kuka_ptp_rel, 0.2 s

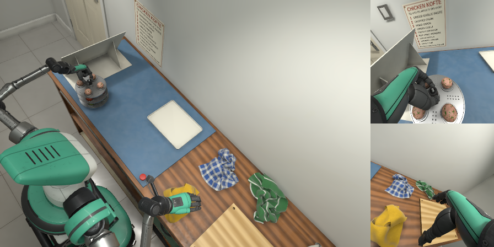R joints 106 99 -49 134 -102 97 -127, 378 -387 304, 21 -11 -97, 88 -41 24, 96, tips 15 -12 123, 21 106 124, 4 106 125, -13 107 122, -28 104 102. L joints 74 114 -57 110 108 -51 30, 440 488 185, 18 -39 -90, -91 -41 -1, 13, tips 15 -27 125, 15 -65 126, 7 -45 65, -10 -42 57, -22 -42 52. Torso joints 207. Base. Camera 116 -484 1354, 42 31 -85, 74 -66 13

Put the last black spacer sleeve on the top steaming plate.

L: GRIP(20.5)
L: SET_thumb({thumb_x 0.0, thumb_y 5.0, thumb_z -0.6})
L: SET_index({index_x 0.0, index_y -6.4, index_z -0.6})
L: SET_middle({middle_x 0.0, middle_y -0.5, middle_z 2.5})
L: SET_ring({ring_x 0.1, ring_y 0.5, ring_z 1.5})
L: SET_little({little_x -0.3, little_y 1.1, little_z 3.0})
